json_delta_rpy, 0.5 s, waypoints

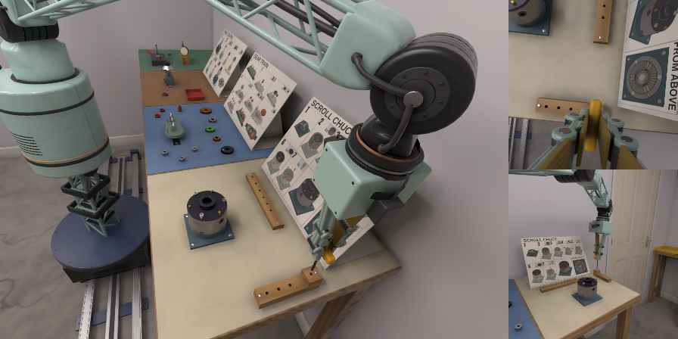R -317 -1010 1009, 8 5 -100, 57 -82 0, 14. Base. Camera -640 -920 1419, 77 15 -62, 27 -96 9

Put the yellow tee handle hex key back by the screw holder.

{"arm": {"position": {"x": 0.9, "y": -1.4, "z": -14.4}, "rotation": {"roll": 0.0, "pitch": 1.9, "yaw": 1.2}, "grip": 0.06}, "base": {"forward": 0.1, "left": 0.1, "turn_left": 0.0}}
